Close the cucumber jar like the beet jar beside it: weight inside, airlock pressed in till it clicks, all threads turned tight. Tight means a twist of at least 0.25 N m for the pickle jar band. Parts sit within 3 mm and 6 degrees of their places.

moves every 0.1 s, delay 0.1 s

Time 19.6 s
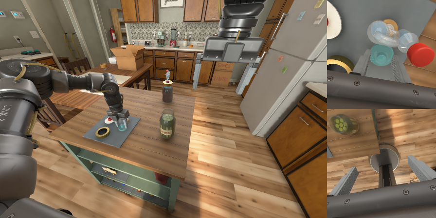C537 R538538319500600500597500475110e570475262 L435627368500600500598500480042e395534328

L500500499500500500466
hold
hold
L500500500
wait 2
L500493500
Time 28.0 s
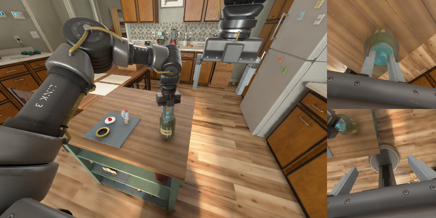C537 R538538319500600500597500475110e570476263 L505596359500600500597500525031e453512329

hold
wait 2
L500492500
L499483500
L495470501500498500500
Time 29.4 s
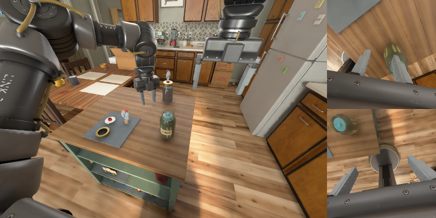C537 R538538319500600500597500475110e571475262 L478580367500600500587500549048e433500323

L443511515500485501500
L443517515499485501500
L445520515500485500500
L448523514500486500500
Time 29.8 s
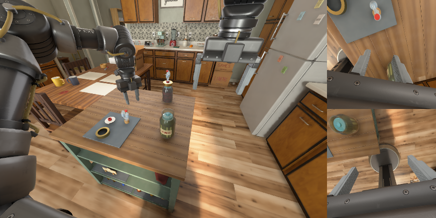C537 R538538319500600500597500475110e571475262 L455584373500600500576500565048e418504323

L449526513500487500500
L451530513500487501500
L452534513500487501500
L455536512501488501500
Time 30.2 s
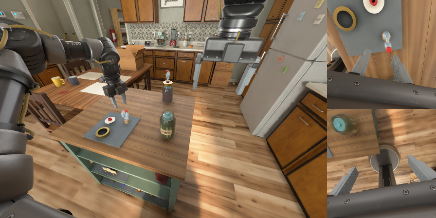C537 R538538319500600500597500475110e570475263 L435594378500600499562500579048e406512324

L456537511501489500500
L458536511501489500500
L460535511500489500500e485531505
L469527509500492500500e489528505
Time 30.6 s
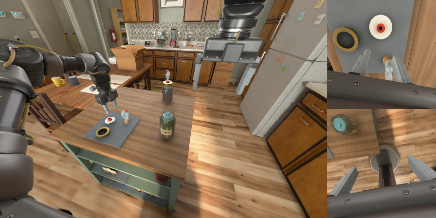C537 R538538319500600500597500475110e570475263 L417608383500600500549500587048e398523325

L480518506500495500500
L490508502
hold
hold
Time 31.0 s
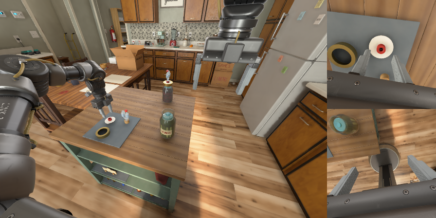C537 R538538319500600500597500475110e571475262 L408617385500600499541500591048e395531327

hold
hold
L500507500500499500500
L501515500
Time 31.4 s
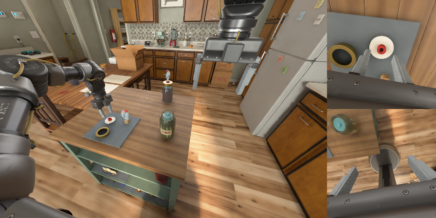C537 R538538319500600500597500475110e570475263 L408617385500600500541500591048e395531327

L501521500
L501521501
L500519500e497515502
L500515499e496514501
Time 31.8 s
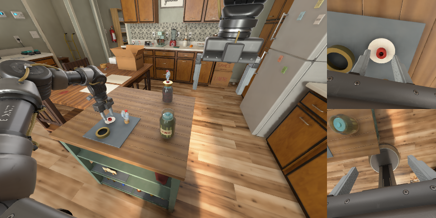C537 R538538319500600500597500475110e570475262 L408624385500600500540500591048e395535328

L500508500
hold
L501500500
L501500499500500500460
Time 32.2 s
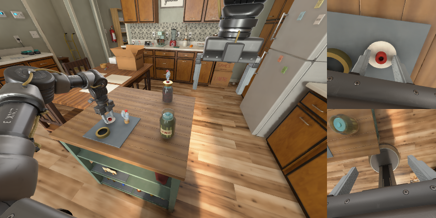C537 R538538319500600500597500475110e570475262 L408628385500600500540500592048e394539328

L500500500500500500460
L500500500500500500460
L500500500500500500460
L500499499500500500471
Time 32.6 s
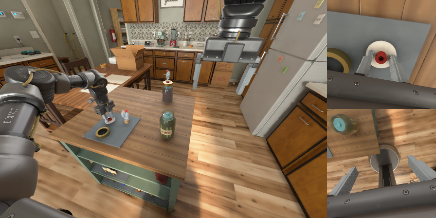C537 R538538319500600500597500475110e570475263 L408628385500600500540500592029e394539328

L500499500
hold
L500500500
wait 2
L500492500
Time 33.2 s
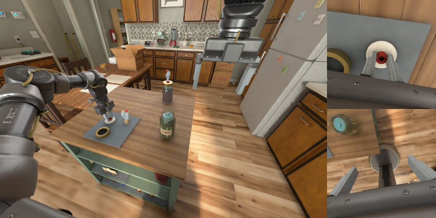C537 R538538319500600500597500475110e570475262 L408628385500600500540500592023e394539328

L501484499
L506471495501499500500
L512463489500496501500
L522461481500492501500
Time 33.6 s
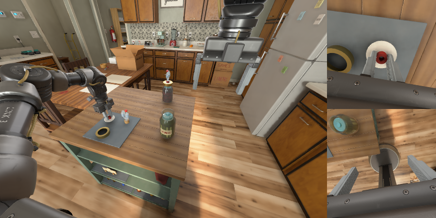C537 R538538319500600500597500475110e570475262 L409622384500600500540500592023e393536327

L531464473499489500500e494475488
L536467468500487500500e495472487
L537468467499486500500e501468487
L538469468499486500500e506471490
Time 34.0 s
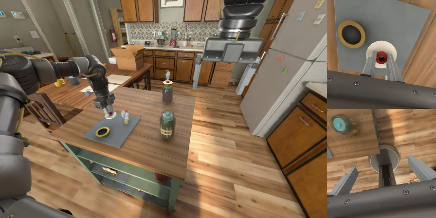C537 R538538319500600500597500475110e571476263 L419608375499600501527499596023e391526322

L541469470499486500500e512470492
L545471474499485500500e517472495
L548472478499484499500e525471498
L550474484499483499500e531473500
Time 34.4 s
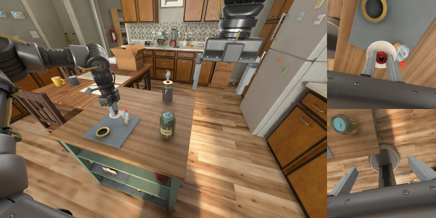C537 R538538319500600500597500475110e570475263 L435596364499600501508499600023e395514319

L552476488499482500500e535478503
L555479494500482500500e541483506
L555482499500482500500e546482505
L555486506500483500500e551485505
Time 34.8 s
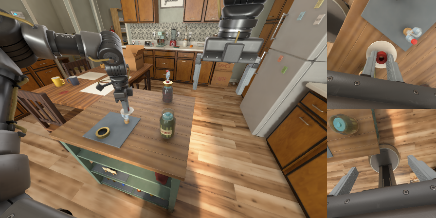C537 R538538319500600500597500475110e570475263 L455586359499600500484500599023e408505320

L556488511500483499500e554491507
L555492517500483499500
L554494521500483499500
L551497523500484500500
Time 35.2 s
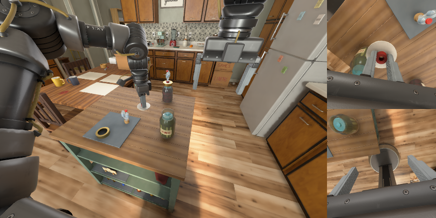C537 R538538319500600500597500475110e570475263 L477581363499600500461500592023e429501323

L547497522500486500500
L536498517501490500500e549506498
L523498511501493500500e532501495
L510499506e516499496
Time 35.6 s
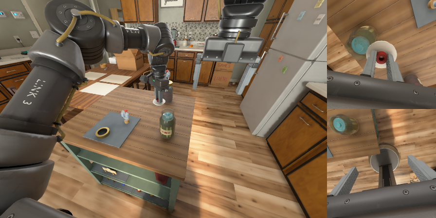C537 R538538319500600500597500475110e570475262 L495580371499600499444500583023e452505324

L503499502
hold
hold
hold
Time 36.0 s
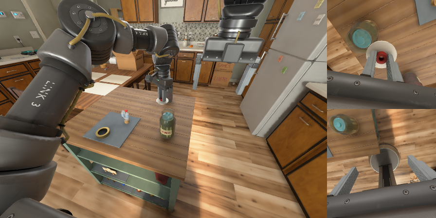C537 R538538319500600500597500475110e571475263 L498580372499600500442500581023e457505323

L503500493
L507501486
L513502476
L516504470
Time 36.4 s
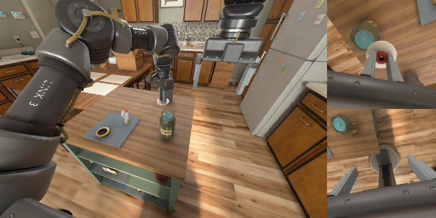C537 R538538319500600500597500475110e570476262 L499580370499600500442500581023e456504323

L515510473500500499500
L511515481
L505518490
L502516497
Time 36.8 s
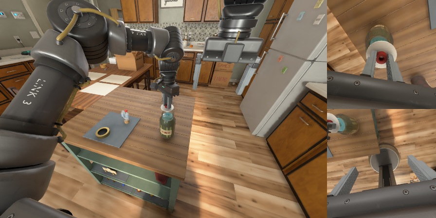C537 R538538319500600500597500475110e570476263 L505584360500600500442500581023e453505324

L500513499
L500509500
L500505500
hold
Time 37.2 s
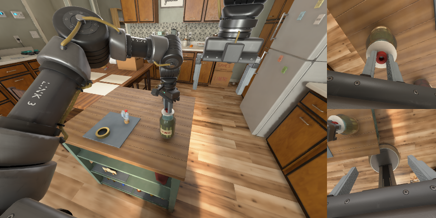C537 R538538319500600500597500475110e570475262 L505589359500600500442500581023e452508326

hold
hold
L500501500500500500513
L500500500
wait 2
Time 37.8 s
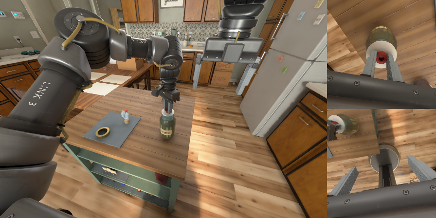C537 R538538319500600500597500475110e570476263 L505589359500600500442500581025e453508326

hold
hold
hold
L500492500
L498484500500500500540
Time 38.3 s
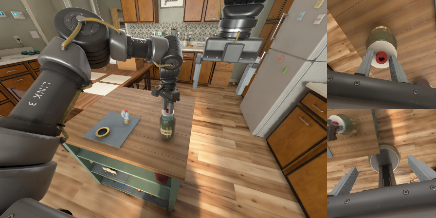C537 R538538319500600500597500475110e570476263 L505589359500600500442500581036e452508326

L488480499500499500540e491485492
L475484499500499500540
L459497499500498501540
L448512499500498501535
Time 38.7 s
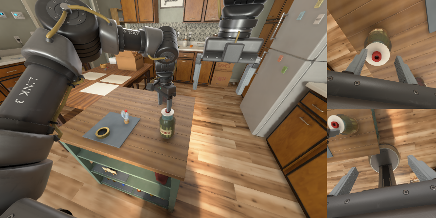C537 R538538319500600500597500475110e570476263 L499582359500600500441500581068e448503324

L443521499500497500500
L444522499e446509502
L445521498500498500500
L445520497500497501500
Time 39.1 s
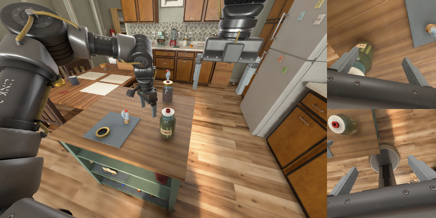C537 R538538319500600500597500475110e571475262 L478590359500600500438500579096e429506326

L444521498500497501500
L444522499500497500500
L444522499e455513491
L444521498500498500500
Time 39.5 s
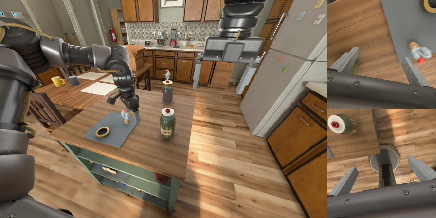C537 R538538319500600500597500475110e570475262 L455599358500600501435500576096e409511324

L446520498500498501500
L445521498500497501500
L445521499500497500500
L445521499500497500500e463517482
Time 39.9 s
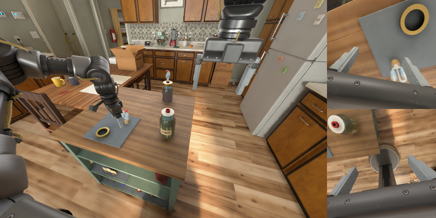C537 R538538319500600500597500475110e571476263 L434607357500600500433499574096e392518320

L446521498e467516482
L451519498500498501500e470518483
L462514499e476522488
L474509499
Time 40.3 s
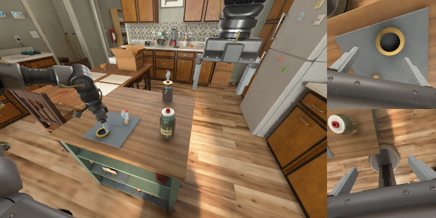C537 R538538319500600500597500475110e571475263 L413615357500600500431500572096e378525313

L487504500500499500500
L496501500
hold
hold
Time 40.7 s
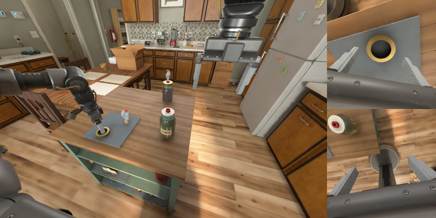C537 R538538319500600500597500475110e570475262 L408617357500600500430500571096e373529310

hold
L500506500
L501512500
L501520500
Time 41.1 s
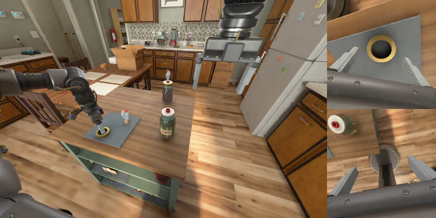C537 R538538319500600500597500475110e570475262 L408618357500600500430500571096e373529310

L501523500
L500522500e499516505
L500518500e499514504
L500513500e498512502
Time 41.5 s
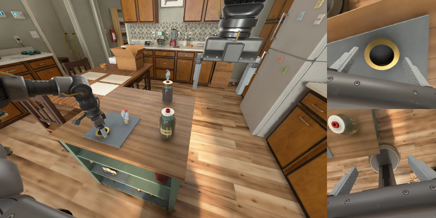C537 R538538319500600500597500475110e570476262 L408626357500600500430500571096e374534312

L500511500e500507502
hold
L500502500
hold
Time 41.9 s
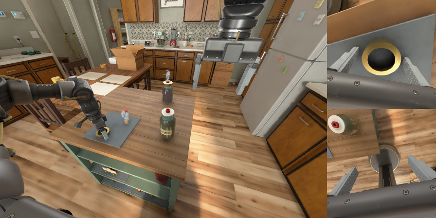C537 R538538319500600500597500475110e570476263 L408630357500600500430500571096e373537313

L501500500500500500460
L500500500500500500460
L500500500500500500460
hold
L500499499500500500460
L500500499500500500490
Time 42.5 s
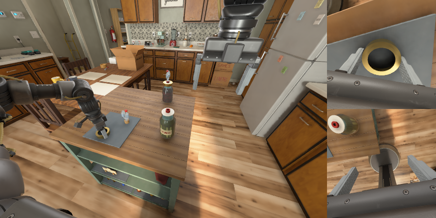C537 R538538319500600500597500475110e571476263 L408630357500600500430500571075e373537313

L500500500500500500490
L501500500500500500490
hold
hold
hold
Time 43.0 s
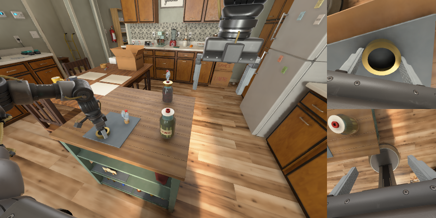C537 R538538319500600500597500475110e571476263 L409630357500600500430500571075e373537313

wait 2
R501503500501498500500 L500492500
R501507500503495501500 L500483500
R503513501506490501500 L504470500
R504518501509486502500 L511460500500499500500
R504522502511484502500 L524455500500498500500
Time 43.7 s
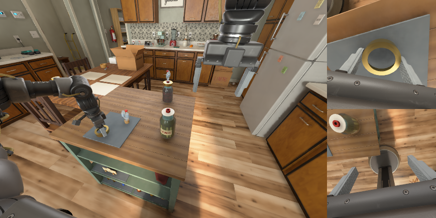C537 R539541320499600504598501481110e576476263 L409625357500600500430500571075e373535312

R504523502511483503500 L535456501500497500500e521472508
R503523503511483503500 L542459501499497501500e529466511
R502524503512483503500 L543460501499496500500e532463509
R501525504513484503500 L544461501500496500500e533466508
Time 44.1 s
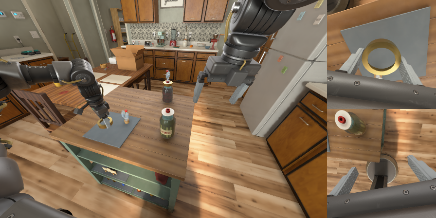C537 R540550321494598517600505504110e591481264 L421607357500600500428500569075e380524314

R501525503512484504500 L545462501500496500500e535467506
R499524504512484504500 L547464501500496500500e539466505
R499525505513484504500 L549468501500496500500e540471505
R499526507514485504500 L551472501500496500500e540478507
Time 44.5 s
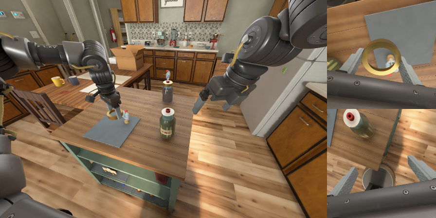C537 R540560322484593532596507528110e603487265 L439592358500600500424499565075e394510317

R498528507514485505500 L553475502500495499500e544478506
R496528508514486506500 L554479502500495499500e548478504
R495529509514487506500 L556483502500495500500e549483504
R493529510515488507500 L558488501500495500500e550491506
